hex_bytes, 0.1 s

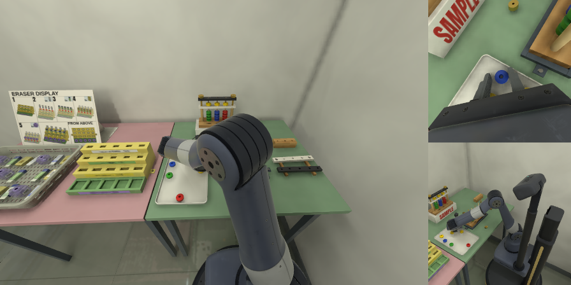R -61 515 482, 44 76 47, 73 0 -68, 38. Base. Camera 539, 0 65 76, 100 0 0

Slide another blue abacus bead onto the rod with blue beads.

7FE8018047EC7F07F2C62800800800
